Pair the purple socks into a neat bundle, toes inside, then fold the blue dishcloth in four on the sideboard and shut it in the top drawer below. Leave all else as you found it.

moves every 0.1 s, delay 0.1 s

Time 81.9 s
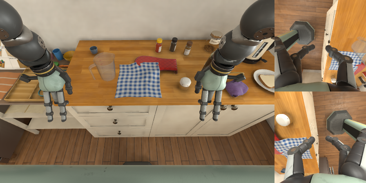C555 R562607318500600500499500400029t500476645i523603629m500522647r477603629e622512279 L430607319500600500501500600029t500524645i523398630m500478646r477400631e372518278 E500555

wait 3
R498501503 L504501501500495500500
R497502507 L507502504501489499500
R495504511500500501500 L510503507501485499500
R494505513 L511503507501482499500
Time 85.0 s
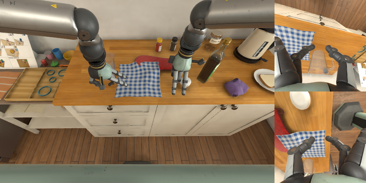C556 R546622354493600500499500400029t500476645i523603629m500522647r477603629e600522304 L462620344495599513402497480029t500524645i523398630m500478646r477400631e403522308 E500555

R493507513 L513509515504482501500e531495511
R493507514 L513508516504482502500e534497511
R493507514 L513508517503482502500e532505512
R493507514 L514509516503482502500
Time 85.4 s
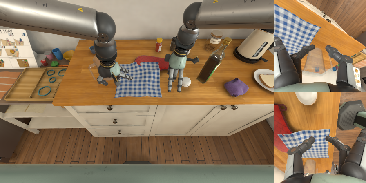C556 R543625361493600500499500400029t500476645i523603629m500522647r477603629e594525308 L468624351489598516411497454029t500524645i523398630m500478646r477400631e416521313 E500555

R493507514 L513509517504482502500
R493507514 L513509517504482502500
R492508514 L512509518504481502500e536507507
R492510514 L511511519504482502500e539506505
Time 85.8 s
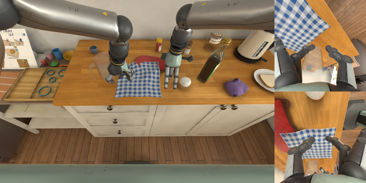C556 R540629368493600500500500400029t500476645i523603629m500522647r477603629e587528312 L474629359481597516428497431029t500524645i523398630m500478646r477400631e429526318 E500555

R492512516 L510513523504482502500e538514505
R492515516 L506516525504483503500
R492518516 L501519528504485503500
R493519514 L497520527503487503500
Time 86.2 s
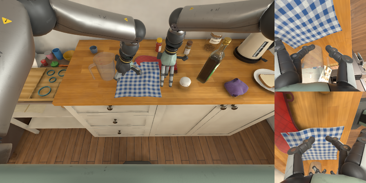C556 R537635375493600500499500400029t500476645i523603629m500522647r477603629e579533316 L478635370473595515449499414029t500524645i523398630m500478646r477400631e445531320 E500555

R494517511e482523507 L496518524502489503500
R496513508 L497514518502492502500
R498508503 L497507509
R499501500 L498501501501499501500
